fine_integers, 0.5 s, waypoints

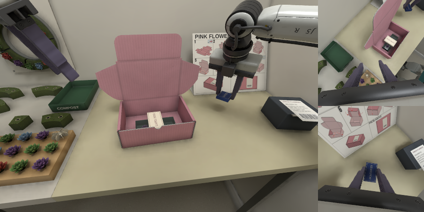R 539 -342 95, 23 -29 -93, -76 -65 1, 44. L 501 160 233, 24 -24 -94, -71 -70 0, 60. Base. Head -10 37. Camera 156 -15 361, 79 -14 -60, -17 -98 0
53860,-34166,9490,26660,-12234,5026,4373,50099,15992,23326,27404,-11417,4768,5953,0,0,0,-1740,6474

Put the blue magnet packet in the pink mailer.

50876,-15247,12379,29973,-4372,6811,3961,50078,15966,23390,27400,-11420,4780,5953,6,13,5,-1716,6475
